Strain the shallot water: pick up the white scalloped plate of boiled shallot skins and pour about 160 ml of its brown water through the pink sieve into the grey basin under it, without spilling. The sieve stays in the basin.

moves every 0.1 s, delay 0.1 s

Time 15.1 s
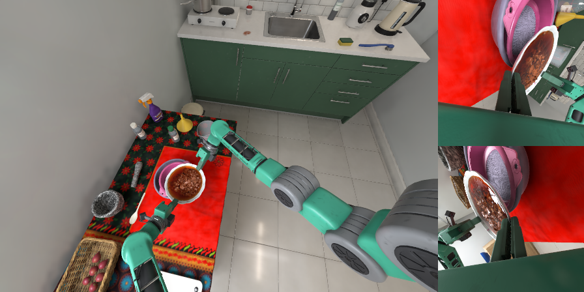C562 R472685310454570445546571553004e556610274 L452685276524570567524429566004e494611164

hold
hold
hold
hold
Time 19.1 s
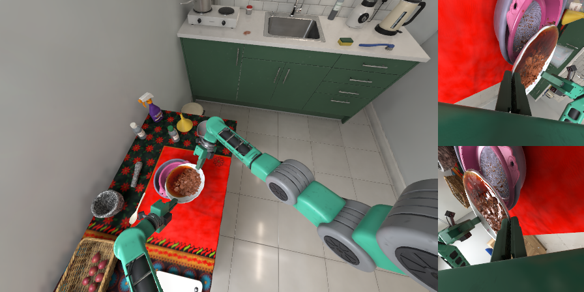C562 R473683310463571441554569548004e552607278 L453684276533571562515431571004e491609168

R499499499500499499500 L500499501499501499500
L500499501
L500499501499501500500
R499500499500499499500 L500499500498501499500
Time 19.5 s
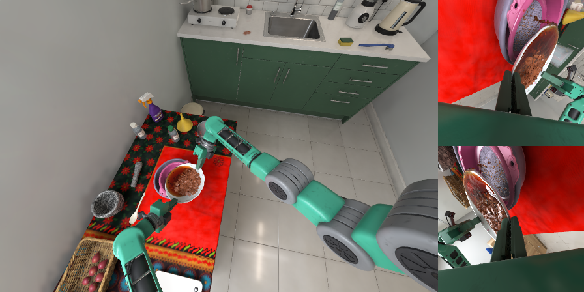C562 R473683310464572440555568548004e552607278 L453683276534571562514431571004e490609169

hold
R499499500
R500499499501499499500 L500499500499501499500
R500500499500499499500
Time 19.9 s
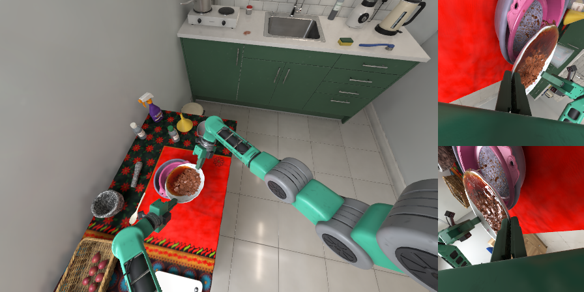C562 R473683310465572440556568547004e551607279 L453683276535571561514432572004e489609170

R499499500500499499500 L500499501499501499500
L500499501
hold
L500500500499501500500
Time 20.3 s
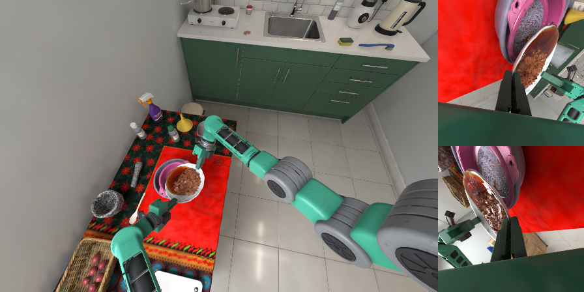C562 R473683310466572439557567547004e551606279 L453683276536571560513432573004e489609170

hold
hold
hold
hold
